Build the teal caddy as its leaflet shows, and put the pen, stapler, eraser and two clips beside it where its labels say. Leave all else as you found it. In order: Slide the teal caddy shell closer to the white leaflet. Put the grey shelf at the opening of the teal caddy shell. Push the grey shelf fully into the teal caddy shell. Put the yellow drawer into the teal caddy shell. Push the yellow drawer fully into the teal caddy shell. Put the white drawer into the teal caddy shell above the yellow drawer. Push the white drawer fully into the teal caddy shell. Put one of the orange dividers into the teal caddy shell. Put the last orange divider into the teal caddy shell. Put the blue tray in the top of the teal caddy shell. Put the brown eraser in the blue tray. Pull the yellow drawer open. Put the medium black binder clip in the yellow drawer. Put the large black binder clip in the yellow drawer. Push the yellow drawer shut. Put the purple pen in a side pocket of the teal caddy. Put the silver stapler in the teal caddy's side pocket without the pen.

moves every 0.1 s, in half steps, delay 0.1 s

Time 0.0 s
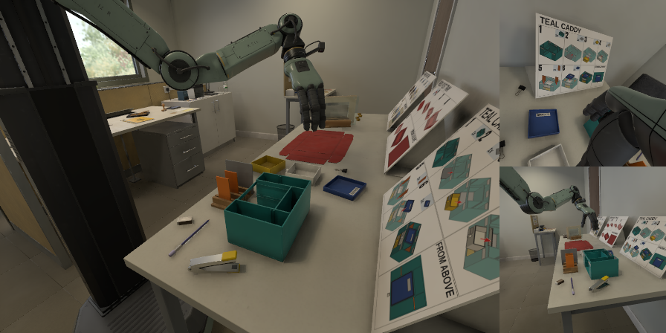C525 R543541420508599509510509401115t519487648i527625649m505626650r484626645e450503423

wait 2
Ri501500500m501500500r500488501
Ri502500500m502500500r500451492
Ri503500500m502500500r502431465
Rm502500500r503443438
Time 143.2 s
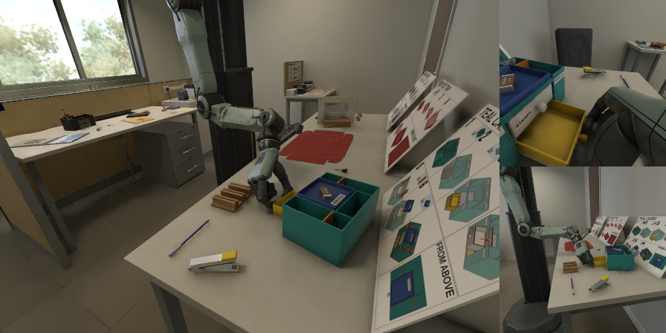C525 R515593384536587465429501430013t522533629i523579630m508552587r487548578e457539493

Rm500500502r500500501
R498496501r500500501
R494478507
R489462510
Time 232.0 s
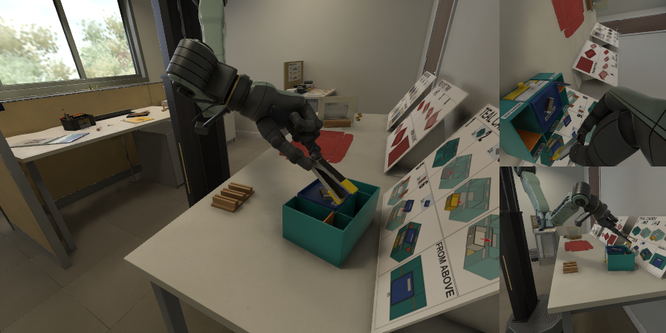C525 R525543348553566447571500571006t522538649i521573650m508554576r486552568e472525436

R500498502505502503500
R496498507512506509500
R495498511517508513500
R495498511519510515500
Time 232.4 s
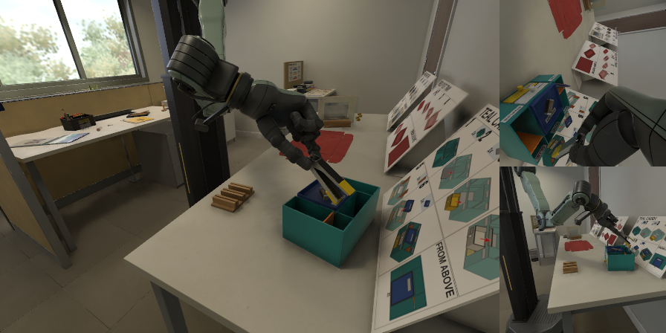C525 R524543349547573451573498568007t522538649i521573650m508554577r486552568e473524436

R497498512521510516500
R497500512521510516500
R495500511521508516500
R495498511521508514500
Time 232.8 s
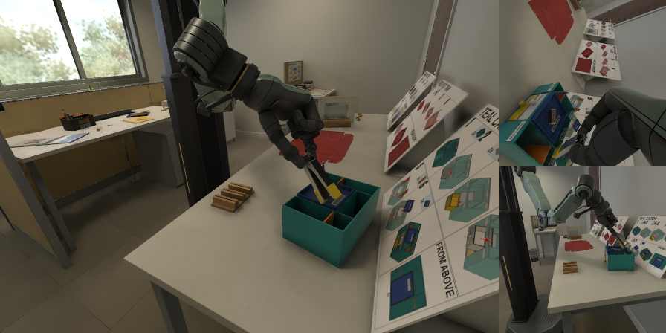C525 R522544352536584459578497562007t522538649i521573650m508554577r486552568e475522433

R495498511521510514500
R495500511521510516500
R496498509517508515500
R496498507514506512500
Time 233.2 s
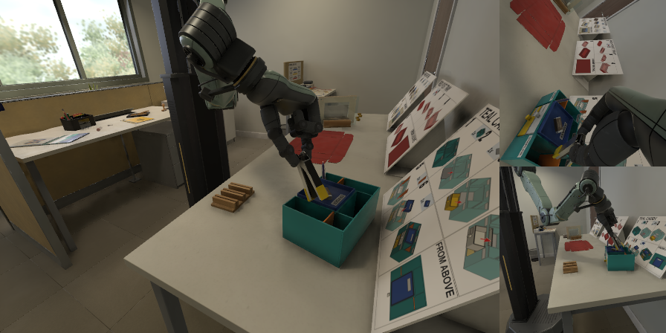C525 R521544355522593472583497556007t522538649i521573650m508554577r486552568e477520430

R499500506511504507500
hold
hold
hold
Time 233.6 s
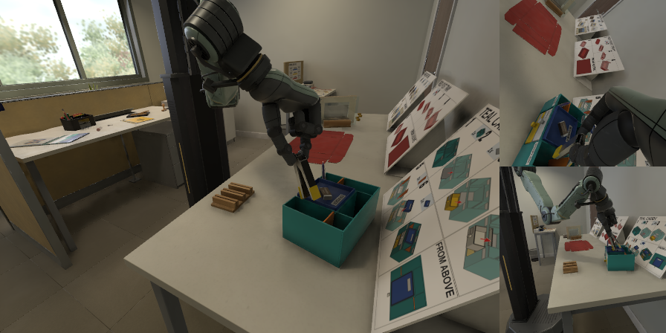C525 R520544356519595476584497554007t522538649i521573650m508554577r486552568e477519429

R500502500498500501500
R498506501
R498510501495502503500
R498512500
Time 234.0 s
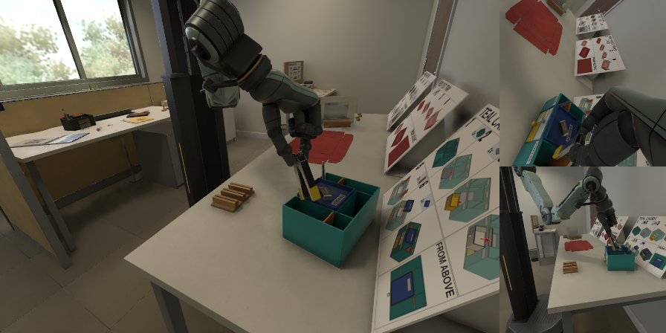C525 R520545356518595474585499553007t522538649i521573650m508554577r486552568e477520430

R500512500
R500510500
R500510500501498502500
R500510500
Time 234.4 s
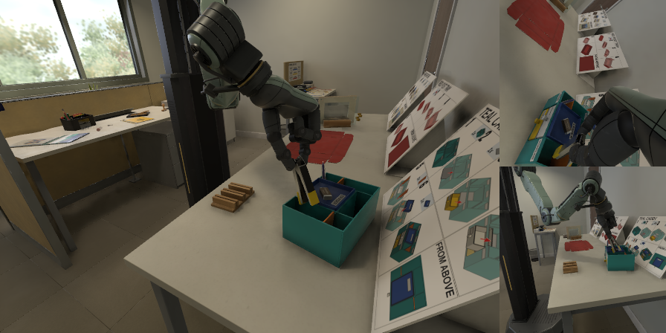C525 R520548356517595474584500554007t522538649i521573650m508554577r486552568e478520431

R500508498
R500508500
R500510500
R500510500
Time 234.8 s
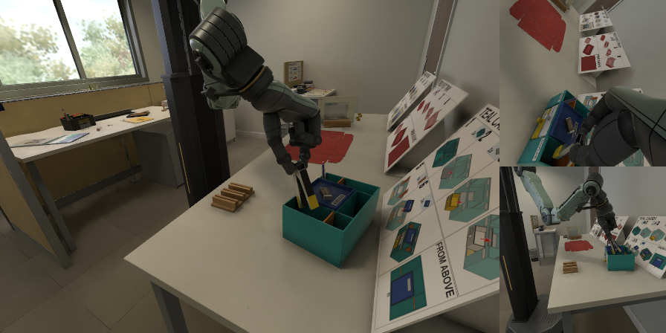C525 R520550355516595474584500554007t522538649i521573650m508554577r486552568e478520431

R500510500502498500500
R500510500
R500508498
R500506498
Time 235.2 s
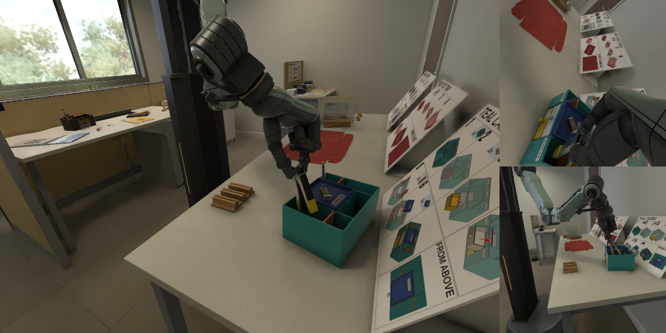C525 R520552355516595475584500555007t522538649i521573650m508554577r486552568e478520431

R500502500
hold
hold
R501514494506498501500
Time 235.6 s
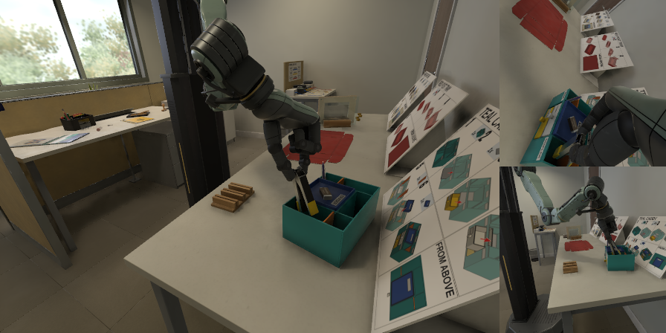C525 R520553355516596475584500555007t522538649i521573650m508554577r486552568e478520431

R503528488511494505500
R502534484511494505500t500507498
R502534482511494505500t501509498i501492498
R502532484511494505500t501510497i501491497m500500499
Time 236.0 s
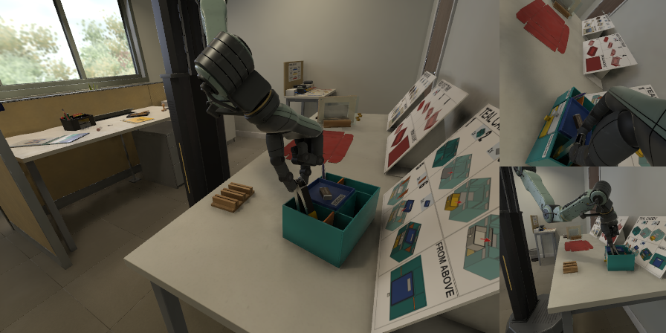C525 R520560352514598484581498558006t522538649i521573650m508554577r486552568e479515424

R501530486511496505500t501511497i501489497
R501526488509498504500t501513496i502487496r500500499
R502520490507500504500t501514496i502486496
R504514493506502501500
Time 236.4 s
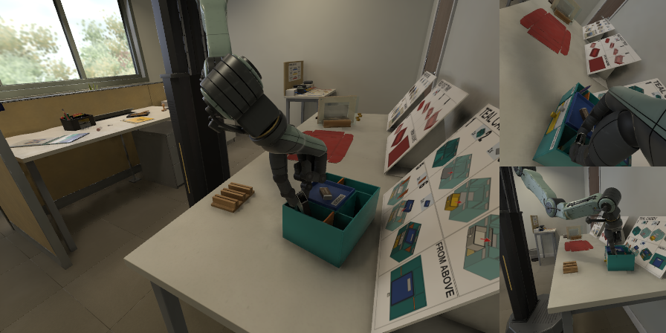C525 R521566350511599493580495560005t522539648i521573650m508554576r486552567e481507417

R502510492506502501500
R501506496
Rt501512496i502488496
Rt500507498i501492498
